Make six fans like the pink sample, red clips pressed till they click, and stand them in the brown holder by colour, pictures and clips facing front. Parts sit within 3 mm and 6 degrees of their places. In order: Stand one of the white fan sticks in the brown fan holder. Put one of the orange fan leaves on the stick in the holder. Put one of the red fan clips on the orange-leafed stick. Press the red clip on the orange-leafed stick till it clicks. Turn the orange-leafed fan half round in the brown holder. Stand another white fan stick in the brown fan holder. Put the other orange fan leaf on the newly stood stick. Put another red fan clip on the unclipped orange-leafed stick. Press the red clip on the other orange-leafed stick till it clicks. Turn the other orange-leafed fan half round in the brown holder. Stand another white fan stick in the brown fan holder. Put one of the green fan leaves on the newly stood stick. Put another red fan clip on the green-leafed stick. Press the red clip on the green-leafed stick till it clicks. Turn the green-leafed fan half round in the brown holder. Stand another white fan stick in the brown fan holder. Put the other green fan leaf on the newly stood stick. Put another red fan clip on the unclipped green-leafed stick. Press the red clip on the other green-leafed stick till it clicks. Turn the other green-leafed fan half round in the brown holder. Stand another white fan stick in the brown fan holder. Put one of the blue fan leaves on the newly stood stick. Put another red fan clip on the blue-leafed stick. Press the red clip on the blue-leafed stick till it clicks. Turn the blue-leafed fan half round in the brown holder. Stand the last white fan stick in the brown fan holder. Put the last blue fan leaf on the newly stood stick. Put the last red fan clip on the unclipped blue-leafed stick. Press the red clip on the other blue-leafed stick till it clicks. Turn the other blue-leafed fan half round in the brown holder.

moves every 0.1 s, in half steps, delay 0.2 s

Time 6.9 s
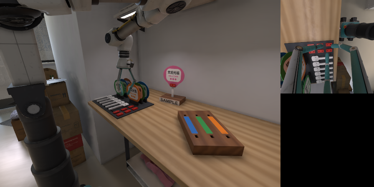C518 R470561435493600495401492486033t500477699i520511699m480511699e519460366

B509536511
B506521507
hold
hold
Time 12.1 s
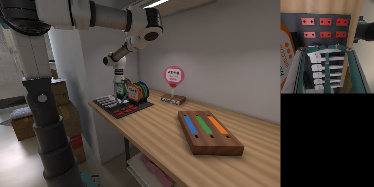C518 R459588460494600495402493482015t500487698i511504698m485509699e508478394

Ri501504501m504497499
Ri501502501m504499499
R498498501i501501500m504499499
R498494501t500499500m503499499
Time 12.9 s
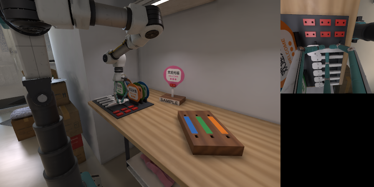C518 R459584460494600494402493482021t500484699i514507699m484509700e509475394

R584450430513514462500t500501500
R606458414516518453500t500502499i498500499m503497499
R624464410518522446500t500503499i497499499m504497499
R631468412519522443500
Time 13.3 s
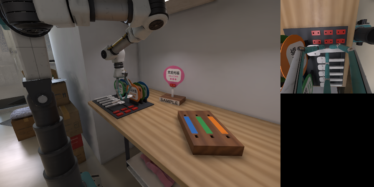C518 R469576453508600499401507487021t500484699i514507699m484509700e512468387

R636472421519522443500t500503499i496499499m507496498
R640474426519522443500i496499499
R644476431519522443500e518572389
R647478436519522443500t500501500i497500500m505496498e513596380
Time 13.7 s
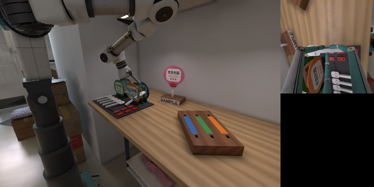C518 R492571440537593506407537501019t500485699i513506698m484509700e516465373

R650482437518522446500i498501500e506594384
R654484438517522444500e497580396
R653486441517522444500t500501500i499501500m504498499e493562410
R654488443517522444500t500501500i500502500m503498499e489566415
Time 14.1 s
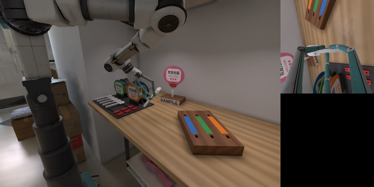C518 R517567430562578509422561516019t500485699i513506699m484508699e518475356

R656488444519520443500t500499500e487554429
R657490446520520445500e482560434
R658490448520520445500m502498499
R656490448518520446500t500501500m503498499
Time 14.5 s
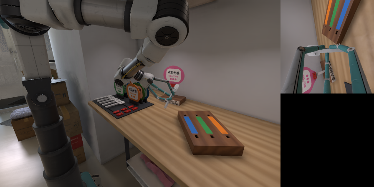C518 R544564421583555507446578531020t500484699i513507699m484509700e517485343

R654490449516520446500t500504499i496499499m506496498
R647492453517518450500t500505499i494497499m509496498e487544494
R630500459515516455500t500503499i495498499m508496498
R606510465513512464500i497500499m506497498
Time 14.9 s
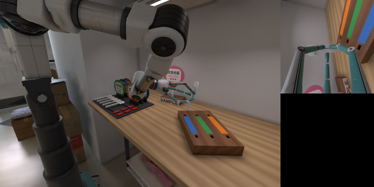C518 R570561413596529500474586544019t500485699i513507699m484509700e515492337

R572520476508508474500t500501500i499502500m504496499
R544524485505504484500t500499500i500503500m503496499
R519520494
Rt500499500m503497499
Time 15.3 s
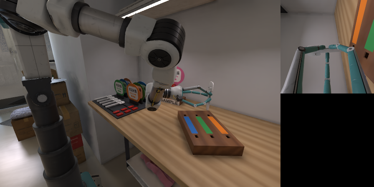C518 R587562407599510495494586550018t500485699i512506699m484509700e513499339

Ri500501500m503499499
hold
Ri500501500
hold
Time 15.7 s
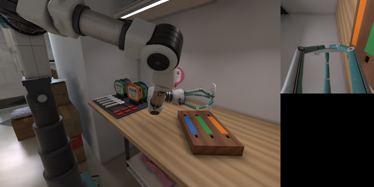C518 R589564406600508495496586551020t500484699i513507699m484509700e513501340

Ri499501500m503498499
Rt500501500m503497499
Ri498500500
hold
Ri499501500
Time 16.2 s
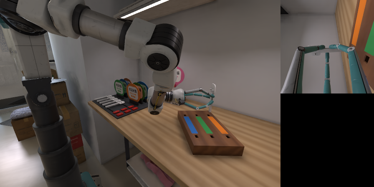C518 R589564406600508495496586551020t500484699i513507699m484509700e513501340

Rm503498499
Rt500499500
Ri500502500m502498499
R494502500
R491512497502498499500
R488522496t500502500i498500500m504498499
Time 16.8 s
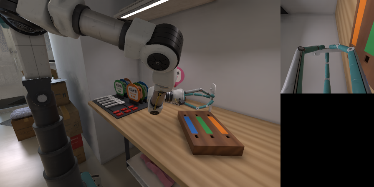C518 R589564406600508495496586551020t500484699i513507699m484509700e513501340

R490524495t500504499i496498499m507497498
R493522498502498499500i495498499m507496498
R496520499t500502499i497499499m506497498
R496514499t500501500i498501499m504497498
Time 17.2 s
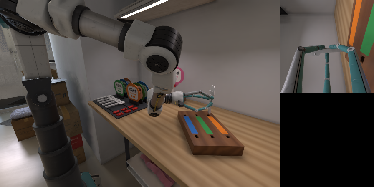C518 R588567406600508496496586552020t500485699i513507699m484509700e512503340

Rt500500501i499502500m503497499
hold
Ri499502500m502497499
Rt500500499m502498499
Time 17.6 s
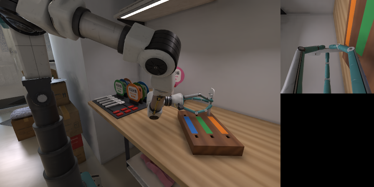C518 R587570406600508496495585552019t500485699i513506699m484509700e512504341

Ri500502500
hold
hold
Rt500502500i496499499m506496498
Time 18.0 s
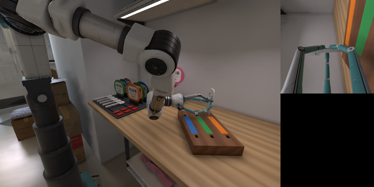C518 R587570406600508496495585552020t500484699i513507699m484509700e512504341

Rt500504499i493497498m508494497
R498500501t500505499m509494497
R498512501499500504500t500503499i496499499m507496498
R498524501501500508500t500501500i499502500m506497499
R500526500502500518500t500499500i500503500m504497499
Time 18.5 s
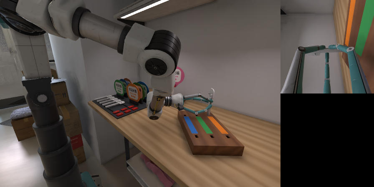C518 R587571406600508496495585552017t500486698i511505698m484509699e512504341

R502522499502500525500i500503500
R502516499501500529500m503497499
R500510500501500527500t500499500i500502500
R500506500501500521500m503498499
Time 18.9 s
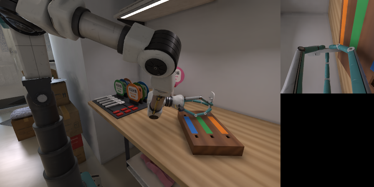C518 R588576406598517496487584553019t500485699i513507699m484509700e511504340

hold
R498502501t500501500i499500500m501500500
R496504501t500500499i501500500m499501500e501496504
Rt500499500i501501500m498501500
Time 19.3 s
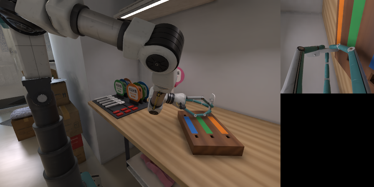C518 R588578406596528496478582553021t500484699i513507699m483508700e512502338

Rt500497500i502502500m498502500
Rt500497501i503502500m498502500
Rt500496500i504502500
Rt500497501i503502501
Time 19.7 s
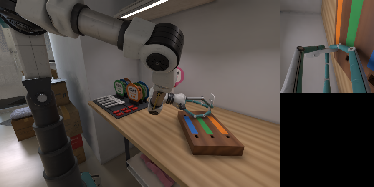C518 R588579406596528496478582553025t500482699i515508699m481510700e512501338

Ri502502501
Rt500498501
Rt500499500i501501500
Ri501500500
hold
hold
Rm500500499
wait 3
R479488501t500498500i502501500m499501500
R458480501t500503500i497499500m502499500
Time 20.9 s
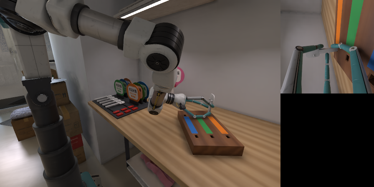C518 R588579406596528496478582553032t500478699i519511700m480511699e512501338

R426468506503500501500t500505500i495497500m504498500
R403460513504502505500i495497500
R382452533511508520500t500504500i497498500m504498500e505486496
R373446555518514534500t500503499i496498498m504498499e508484510
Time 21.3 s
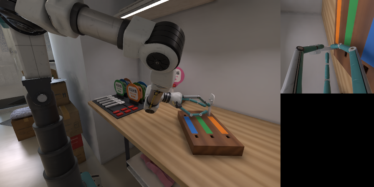C518 R581576406596529497477581553026t500481699i516509700m483510699e512501337

R370440579525518551500t500508497i490494496m509495497e513474525
R371442594529522562500t500500501i500500501m500500501
R373442599531524568500t500498501i503502501
R375444599532524570500i505503502
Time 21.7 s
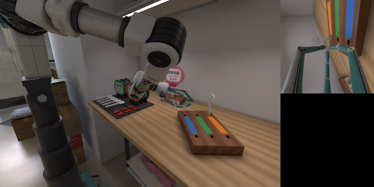C518 R562569415588547494467570563011t500488698i509505697m490506697e513498337

R375444599532524570500m499501500
R376446596533524569500e509478546
R376446596533524569500
R378448595534524571500
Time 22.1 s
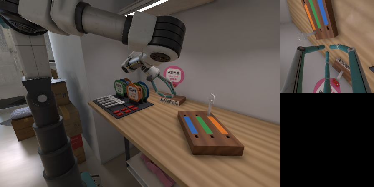C518 R541563430564576495455543578020t500484699i514508699m486508700e515496345

R378450595534524571500
R380452597534524571500
R380456595534524571500
R382458594534524571500e496512518
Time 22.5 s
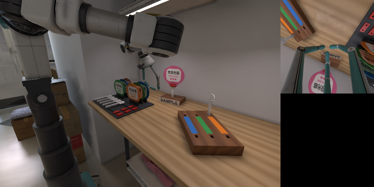C518 R520557446532595505456510589020t500484699i514508699m486508699e516493353

R388460588533522567500
R396464581531520561500
R411474568526518553500
R426488556523514543500
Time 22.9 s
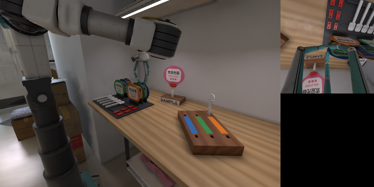C518 R500551461497598520470480593020t500484699i514508699m486508699e515495357

R446504539517510532500
R464514525511506520500
R481514513
hold
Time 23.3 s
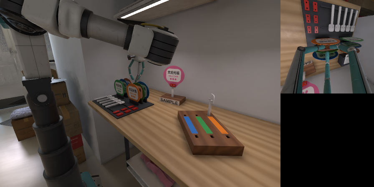C518 R488549471477592532484464592020t500484699i514508699m486508699e514500358

R494502502501500502500
hold
hold
R498498501
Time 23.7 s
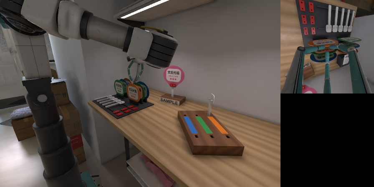C518 R486551472475591534486462591020t500484699i514508699m486508699e513502358

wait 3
R497512497
R496524495
R496534495
R497536497
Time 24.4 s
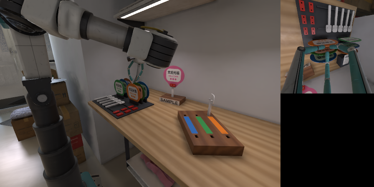C518 R486551472475591534486462591020t500484699i514508699m486508699e513502358

R497536499
R498534501
R498530501
R496528501
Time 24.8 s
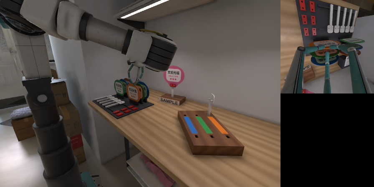C518 R486557471475591534486462591020t500484699i514508699m486508699e512504357

hold
R498510501
hold
hold
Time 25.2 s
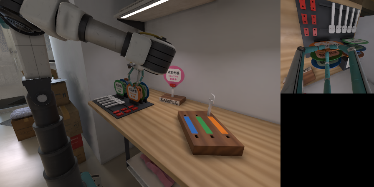C518 R486561471474591534486462591020t500484699i514508699m486508699e511507356

hold
Rt500504500i496498500m504497500
hold
Rt500504500i496498500
Rt500504500i496498500m504498500
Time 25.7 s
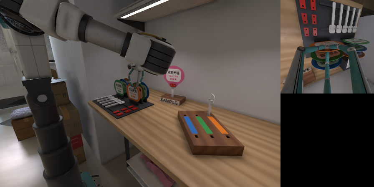C518 R486562472475591534486462591018t500485699i513508699m487508699e511507356

Rt500504500i496498500m504498500
Rt500504500i496498500m504498500
Rt500504500i496498500m504498500
Rt500505500i496497500m500500499
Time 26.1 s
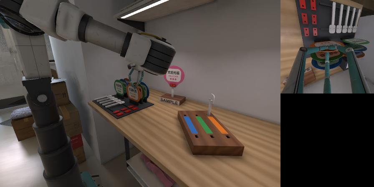C518 R486562471475591534486462591006t500491699i508505699m492505699e511507356

Rt500505500i501500500
Rt500502499i496498498m505497498
Rt500507497i490494495m513493496
Rt500511494i483490492m518489492
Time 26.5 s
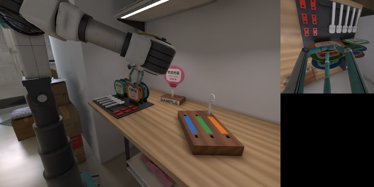C518 R486562471475591534486462591002t500495700i506504700m491505699e511507356

R496486499t500513494i483490492m519489492
R496464499t500512495
R496446499
R496440499
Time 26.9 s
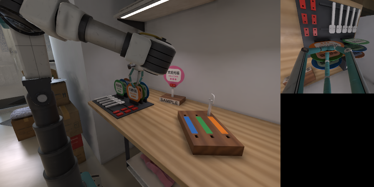C518 R486561471475591534486462591000t500495698i504502699m494504699e511507356

R496452499
R496470499
hold
hold
